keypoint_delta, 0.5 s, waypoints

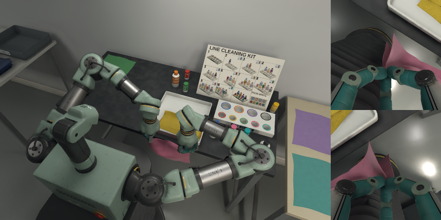R 103 861 489, 7 100 -3, 15 -4 -99, 0, tips 0 -11 145, 5 4 143, -6 4 143. L -74 864 559, -7 100 3, 77 4 64, 0, tips 0 10 144, 5 -3 144, -6 -4 143. Base. Camera 946, 0 76 65, 100 0 0

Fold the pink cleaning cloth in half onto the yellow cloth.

R513509533501499495499499503t500511494i489492492m510494493 L512509533501500500501500500t500490494i487508491m512507492 B500500500
